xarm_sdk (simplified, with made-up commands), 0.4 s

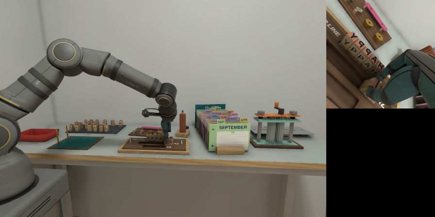R 377 -402 41, 0 -1 -100, 100 2 0, 7, tips 14 25 104, 13 51 105, 5 38 54. Base. Camera -308 -474 292, 98 12 -18, 12 -99 -2
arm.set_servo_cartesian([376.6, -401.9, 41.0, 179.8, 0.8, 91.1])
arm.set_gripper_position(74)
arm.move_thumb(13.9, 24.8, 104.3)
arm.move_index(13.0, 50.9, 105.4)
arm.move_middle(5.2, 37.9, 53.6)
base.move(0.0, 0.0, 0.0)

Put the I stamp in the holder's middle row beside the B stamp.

arm.set_servo_cartesian([376.1, -401.0, 40.8, 179.7, 0.8, 91.1])
arm.set_gripper_position(76)
arm.move_thumb(13.8, 23.7, 104.3)
arm.move_index(13.0, 52.1, 105.6)
arm.move_middle(5.2, 37.9, 53.5)
base.move(-0.1, -0.1, 0.0)
